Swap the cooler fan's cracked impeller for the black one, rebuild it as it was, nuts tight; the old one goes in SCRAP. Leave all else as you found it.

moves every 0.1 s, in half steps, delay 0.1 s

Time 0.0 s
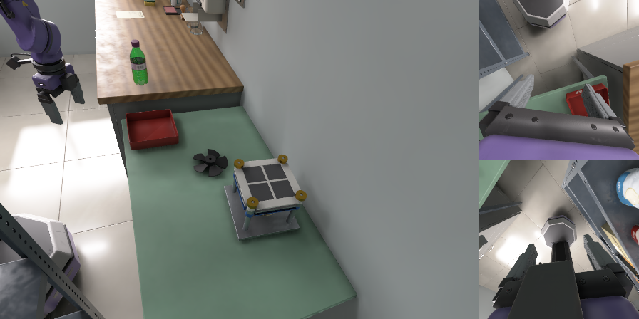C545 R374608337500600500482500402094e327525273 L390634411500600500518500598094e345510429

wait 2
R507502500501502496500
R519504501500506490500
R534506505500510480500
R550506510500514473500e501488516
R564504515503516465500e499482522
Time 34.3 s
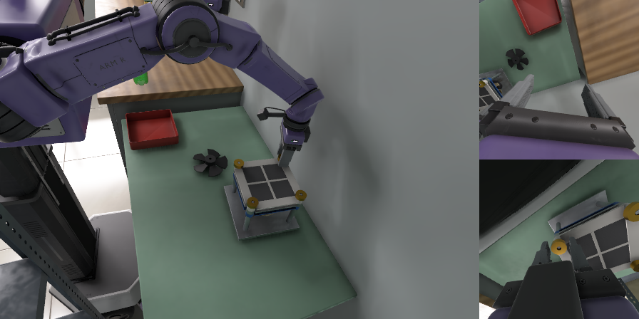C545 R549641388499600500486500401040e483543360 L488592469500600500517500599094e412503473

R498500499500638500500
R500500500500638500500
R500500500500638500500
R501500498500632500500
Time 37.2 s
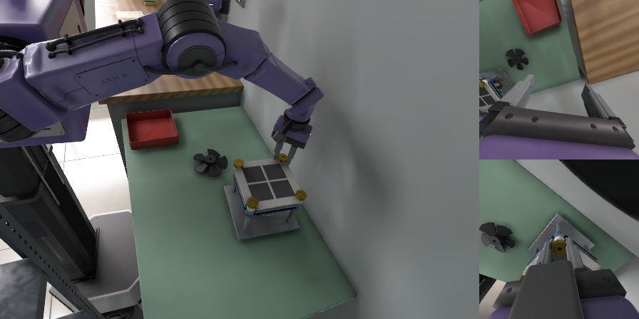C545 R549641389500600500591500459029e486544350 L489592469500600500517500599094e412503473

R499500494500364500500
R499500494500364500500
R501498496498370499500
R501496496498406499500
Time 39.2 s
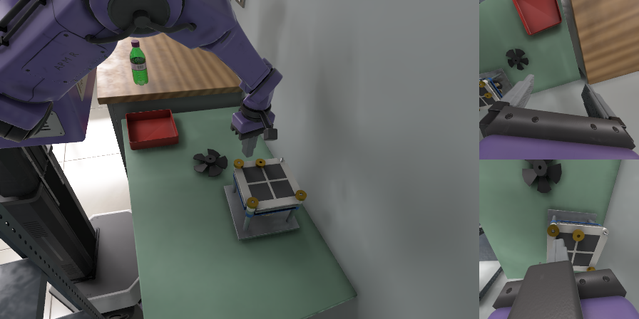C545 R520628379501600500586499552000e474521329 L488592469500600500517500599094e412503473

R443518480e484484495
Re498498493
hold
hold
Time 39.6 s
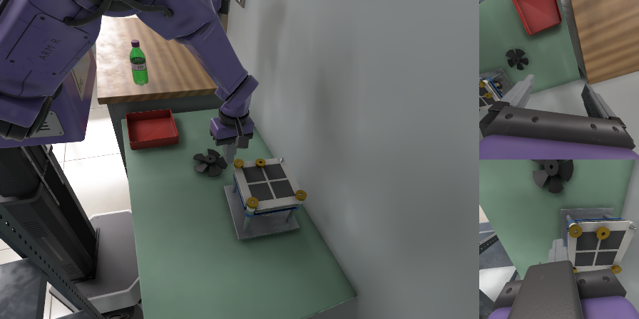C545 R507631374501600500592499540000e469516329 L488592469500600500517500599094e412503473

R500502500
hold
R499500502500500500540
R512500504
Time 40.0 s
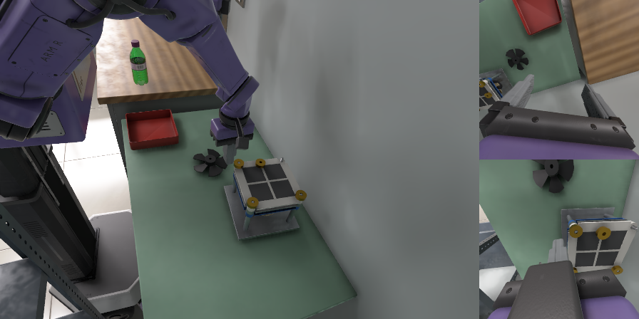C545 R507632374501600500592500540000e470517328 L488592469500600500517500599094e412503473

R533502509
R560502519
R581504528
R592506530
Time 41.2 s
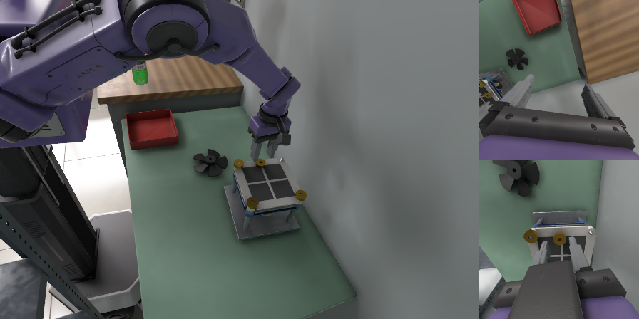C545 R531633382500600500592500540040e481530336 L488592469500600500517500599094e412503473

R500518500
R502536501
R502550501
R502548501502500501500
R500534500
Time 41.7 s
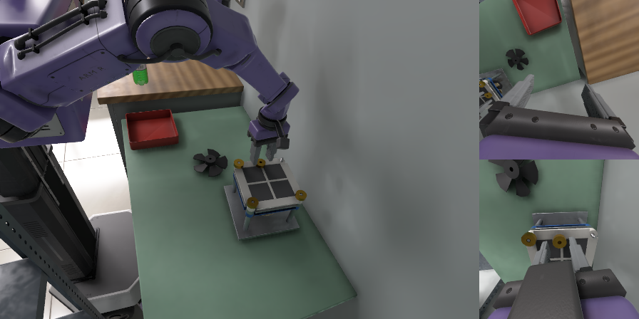C545 R531636382500600500592500540040e482532337 L488592469500600500517500599094e412503473

hold
hold
R500500500500500500460
hold
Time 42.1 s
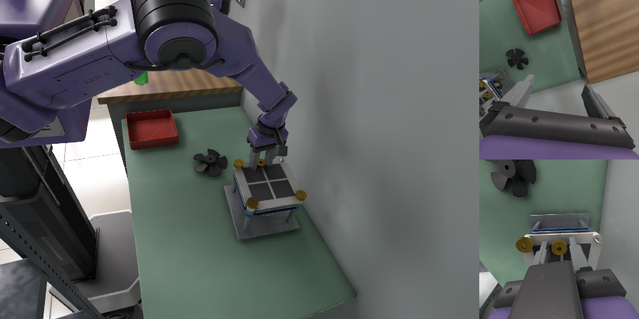C545 R531642382500600500592500540040e483534337 L489592469500600500517500599094e412503473

R500500500
hold
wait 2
R500480500
R497456500
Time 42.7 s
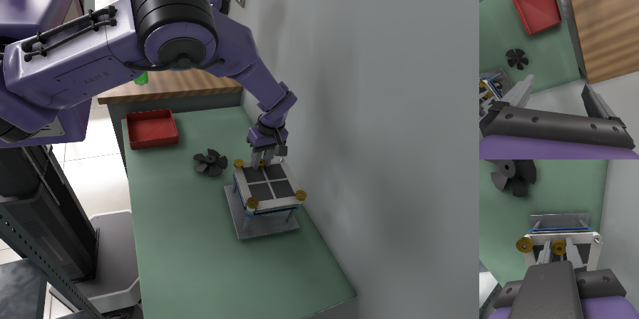C545 R531642382500600500592500540028e483534337 L488592469500600500517500599094e412503473

R494424498500506500500
R484404495500512500500
R464404488500516500500
R441420482500518500500
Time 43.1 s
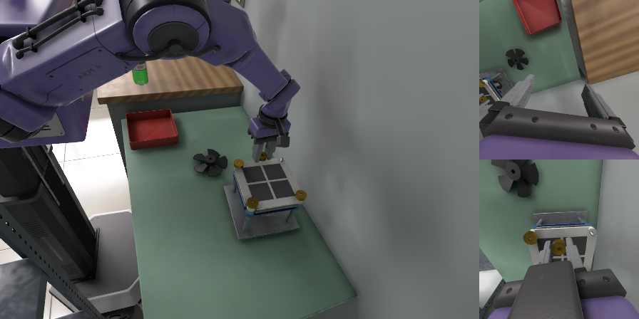C545 R531632382500600501593500538028e480528335 L489593469500600500517500599094e412503473

R416458473499518502500e446440465
R399496465499518502500
R391534462499520502500
R392560465499520502500
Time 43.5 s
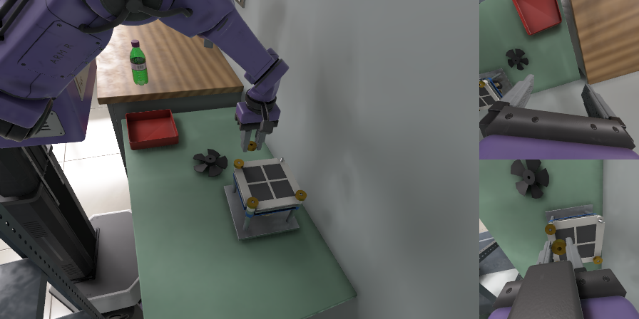C545 R519623378501600500596499528028e471518330 L488592469500600500517500599094e412503473

R398578467499520502500
R405590470500520500500
R413598470502520501500
R419604472502520501500
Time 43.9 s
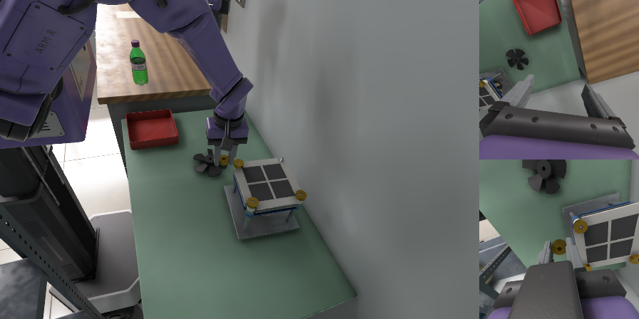C545 R502634373500600500599500517028e467514332 L488592469500600500517500599094e412503473

R426608475500520500500
R434612479500520500500
R446612482500520500500
R456612485500518500500
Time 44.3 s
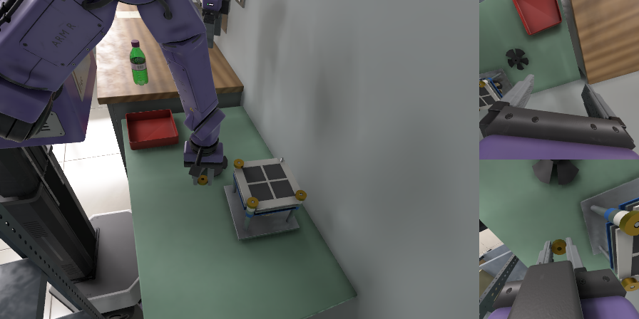C545 R491649369500600500600500507028e471518345 L488592469500600500517500599094e412503473

R470602490500516500500
R480590493500514500500
R490568497
R494550498
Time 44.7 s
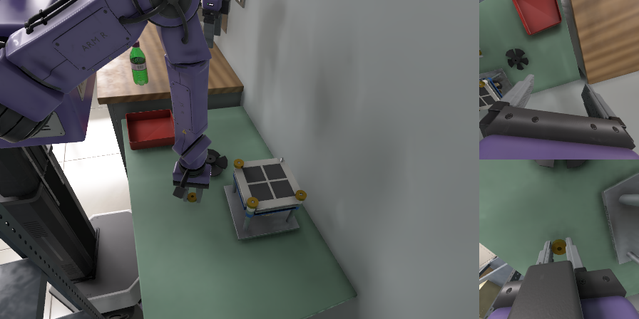C545 R484667366500600500600500497028e476531360 L488592469500600500517500599094e412503473

R497530500
R500514500500500500512
R500504500
hold
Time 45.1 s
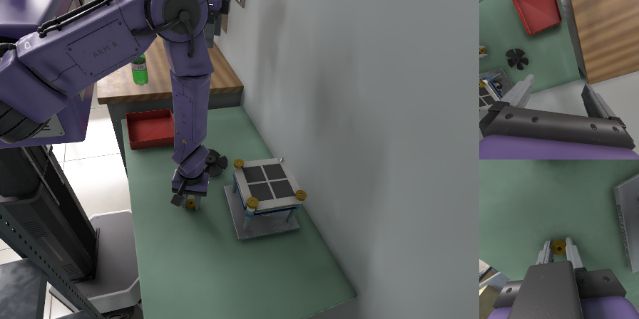C545 R483676366500600500600500494030e478537364 L488592469500600500517500599094e412503473

hold
hold
hold
R500476500501540498500
R501452498501580498500
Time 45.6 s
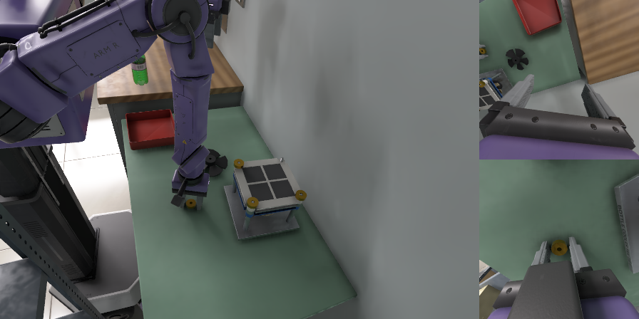C545 R483676366500600500600500494040e478537364 L488592469500600500517500599094e412503473

R504428498500618500500
R507420498500632500500
R511418496500638500500
R516420492500640500500
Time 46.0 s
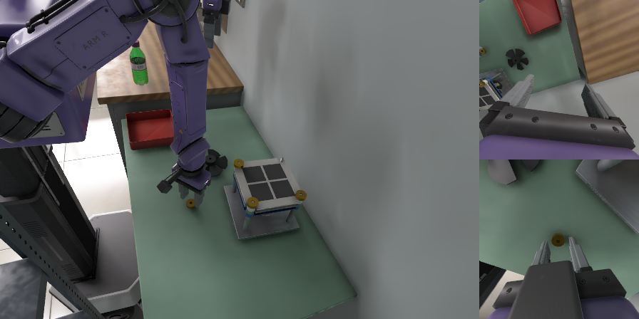C545 R484667366500600500582500443040e474528360 L488592469500600500517500599094e412503473

R524422488502640501500
R531424485502640501500
R537428483502640501500
R543432479500640500500
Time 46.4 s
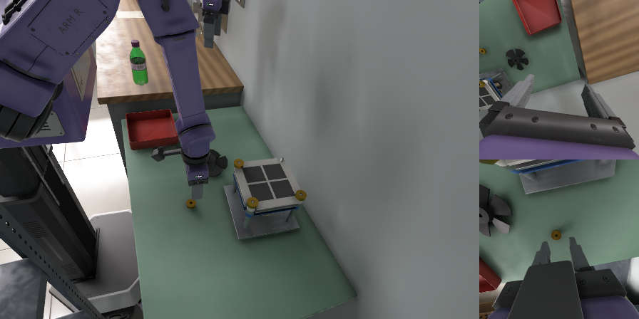C545 R487653364500600500517500401040e466518356 L488592469500600500517500599094e412503473

R549438477500640500500
R553442475500640500500
R559448474501640498500
R563452472501640498500e481498529
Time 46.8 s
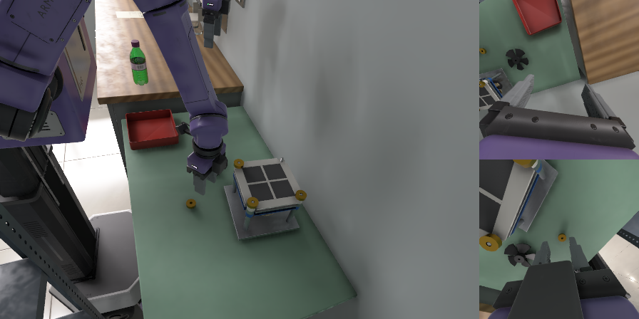C545 R495643360500600500441500419040e459512357 L488592469500600500517500599094e412503473

R567458470501640498500e497504515
R568464468500642500500e509508504
R569470467500642500500e520512497
R572476466500642500500e526516492
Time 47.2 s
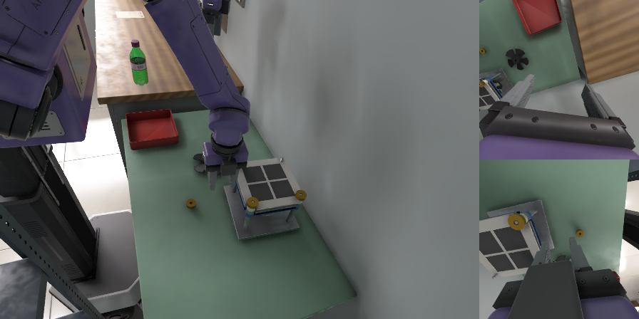C545 R506636356500600500401500485040e457512361 L488592469500600500517500599094e412503473

R575482466500640500500e532522497
R573488465500638500500
R565498469500626500500
R555506473498606499500
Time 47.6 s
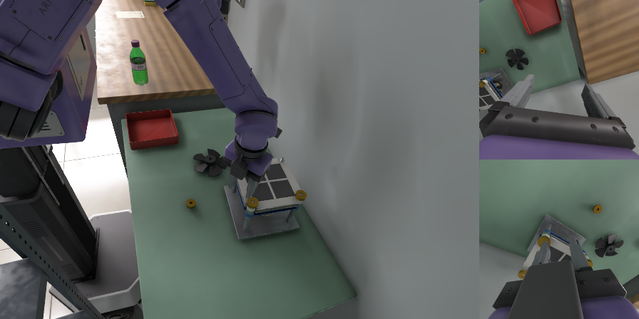C545 R516632351499600500415499553040e462516360 L488592469500600500517500599094e412503473

R535508483498570499500
R519504491500538497500
hold
hold
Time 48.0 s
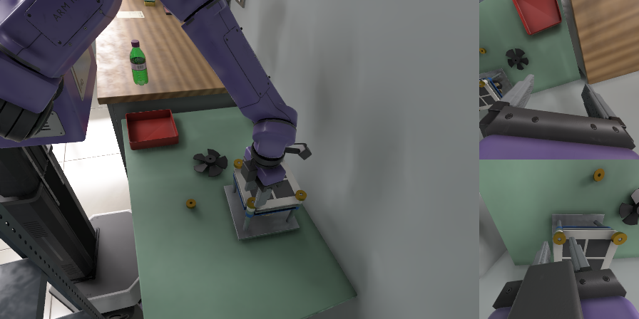C545 R525633347499600500456500590040e466520363 L489592469500600500517500599094e412503473

R498500499500500500500
R500500500
hold
hold
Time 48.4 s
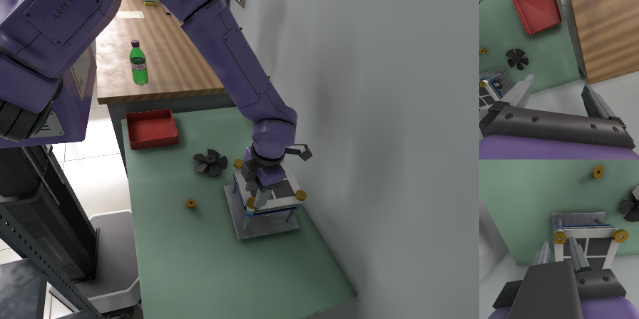C545 R525633347500600500459500591040e466520363 L488592469500600500517500599094e412503473

R497518500
R496536502
R495550504
R499550502
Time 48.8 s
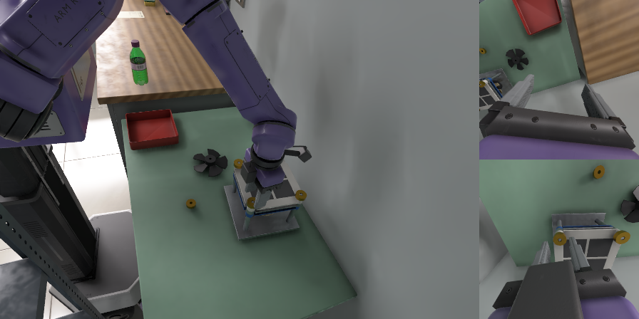C545 R525635347500600500459500591040e467521363 L488592469500600500517500599094e412503473

R499534502
hold
hold
R498500499500500500460
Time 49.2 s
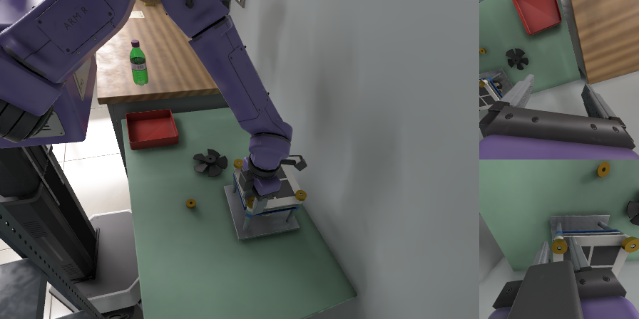C545 R525642347499600500459500591040e470525362 L489592469500600500517500599094e412503473

hold
hold
hold
R500500500500492500500
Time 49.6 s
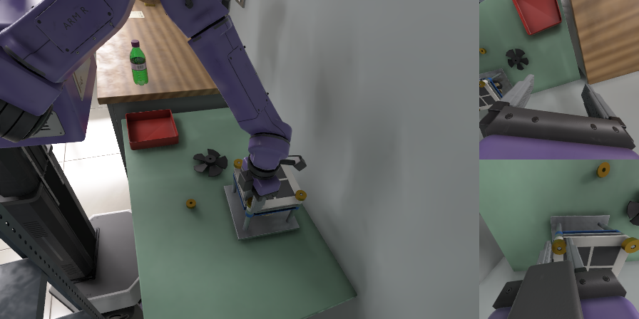C545 R524642347500600500459500591028e470525362 L488592469500600500517500599094e412503473

R500500500500454500500
R500500500500412500500
R500500500500376500500
R500500500500362500500
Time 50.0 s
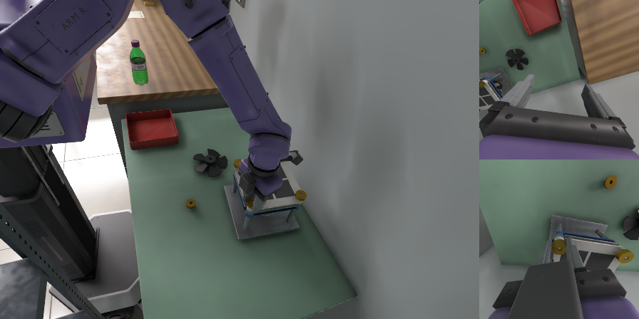C545 R524642347500600500435500576028e470524361 L488592469500600500517500599094e412503473

R500500500500358500500
R500500500500358500500
R500500500500358500500
R500500500500358500500
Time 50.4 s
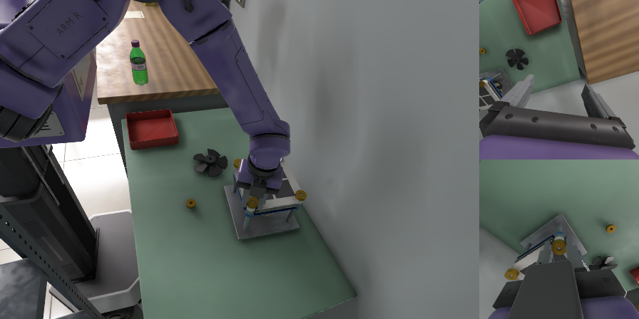C545 R524642347500600499400500506028e472521353 L488592469500600500517500599094e412503473

R500500500502356501500
R500502500502356501500
R500502500502356501500
R500502500499358502500
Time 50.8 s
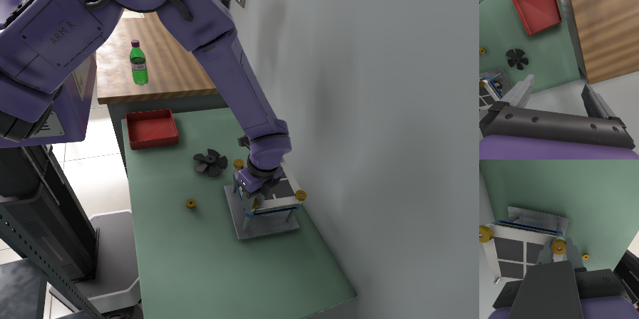C545 R524641347500600500427500432028e473520343 L488592469500600500517500599094e412503473

R499502502499358502500
R499502502499358502500
R499502502499356502500e507514426
R500502500500356503500
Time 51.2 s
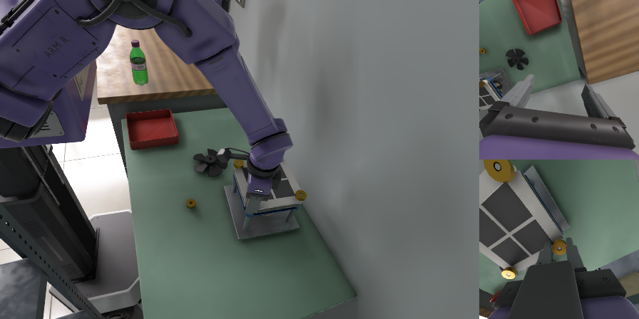C545 R524641347501600500489500401028e474521333 L488592469500600500517500599094e412503473

R500502500500356503500
R500502500502358501500
R499502502500358500500
R499502502500358500500
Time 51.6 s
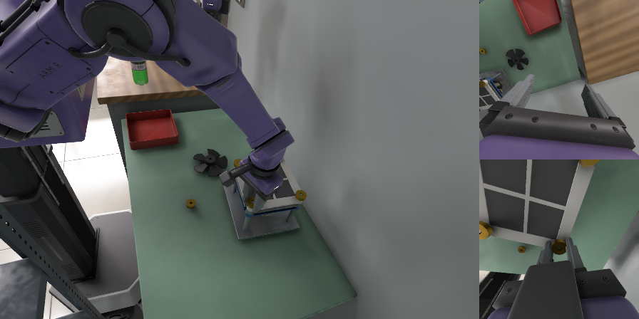C545 R524641347500600500572500431028e475524321 L488592469500600500517500599094e412503473

R499502502500358500500
R499502502500356500500
R499502502502356501500e500546433
R499502502500356500500
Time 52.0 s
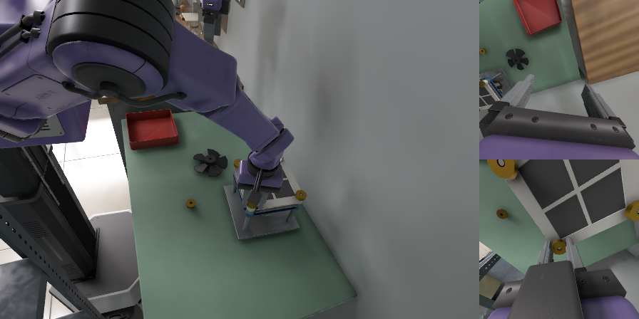C545 R524641347500600500600500504028e475529311 L488592469500600500517500599094e412503473

R499502502500358500500
R499502502500358500500e498548446
R499502502499358502500
R499502502499358502500
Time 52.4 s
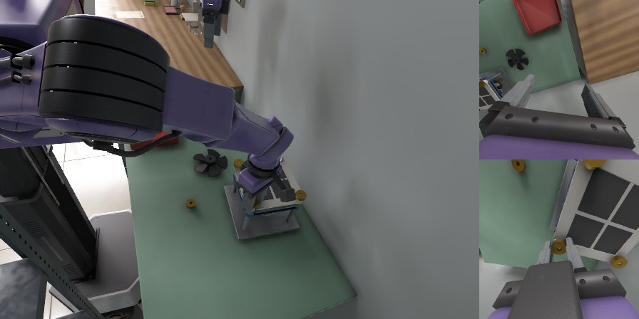C545 R524641347500600500566500575028e475536302 L488592469500600500517500599094e412503473

R499502502500356503500
R499502502502356501500
R499502502502356501500e495542466
R499502502500364500500
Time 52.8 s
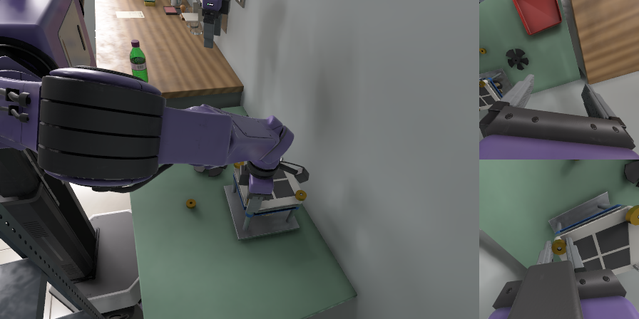C545 R524641347500600500501500600028e475542296 L488592469500600500517500599094e412503473

R499502502500402500500
R499502502500446500512
hold
hold
